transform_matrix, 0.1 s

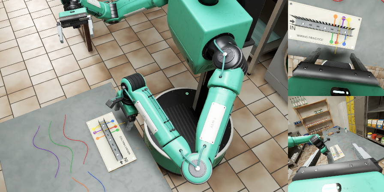R 569 -88 1091, 13 97 -18, 98 -15 -9, 110. L 478 184 843, 25 1 -97, 12 -99 2, 101. Camera 636 832 1892, -22 -56 -80, -94 35 1
right matrix: 0.117 0.984 0.135 0.569 0.162 -0.153 0.975 -0.088 0.980 -0.092 -0.177 1.091; gripper: 0.110
left matrix: 0.962 0.118 0.246 0.478 0.120 -0.993 0.010 0.184 0.245 0.019 -0.969 0.843; gripper: 0.101

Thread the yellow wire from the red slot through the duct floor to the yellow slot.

right matrix: 0.116 0.984 0.135 0.569 0.162 -0.153 0.975 -0.088 0.980 -0.091 -0.177 1.092
left matrix: 0.976 0.128 0.175 0.479 0.126 -0.992 0.020 0.184 0.176 0.003 -0.984 0.826; gripper: 0.098
